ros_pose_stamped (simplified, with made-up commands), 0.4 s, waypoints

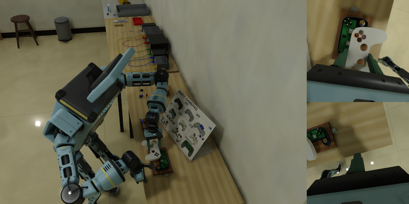R 512 -215 123, 31 17 -93, 49 -87 0, 0. L 457 54 80, 20 -29 -93, -83 -56 0, 57. Base. Camera 834 -958 1364, -28 72 -64, 93 38 2
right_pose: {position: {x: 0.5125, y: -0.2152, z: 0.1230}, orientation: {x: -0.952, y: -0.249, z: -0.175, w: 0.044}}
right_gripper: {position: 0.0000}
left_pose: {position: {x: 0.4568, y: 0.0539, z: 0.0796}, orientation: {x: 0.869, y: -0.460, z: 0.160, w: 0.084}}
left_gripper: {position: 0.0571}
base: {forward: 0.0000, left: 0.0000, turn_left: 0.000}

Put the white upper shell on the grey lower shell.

right_pose: {position: {x: 0.5124, y: -0.2149, z: 0.1242}, orientation: {x: -0.952, y: -0.250, z: -0.171, w: 0.042}}
left_pose: {position: {x: 0.4609, y: 0.0491, z: 0.0636}, orientation: {x: 0.872, y: -0.455, z: 0.163, w: 0.082}}
left_gripper: {position: 0.0494}
base: {forward: 0.0001, left: -0.0001, turn_left: 0.000}
